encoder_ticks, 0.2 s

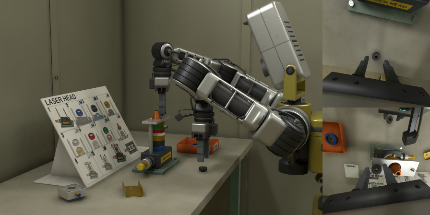R joints 117 10 -90 62 -69 106 -142, 490 -44 192, 0 0 -100, -28 96 0, 37. L joints 125 16 -109 113 119 -71 83, 326 11 52, 0 0 -100, -6 -100 0, 42. Torso joints 227. Base. Camera -50 1498 441, 33 -93 -14, -94 -33 0
3374,2167,1023,2751,1266,3254,436,37,3471,2230,811,3336,3404,1239,2994,42,227,0,0,2048

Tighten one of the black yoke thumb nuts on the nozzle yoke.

3367,2167,1038,2751,1255,3262,317,37,3471,2230,811,3336,3404,1239,2994,42,227,0,0,2048
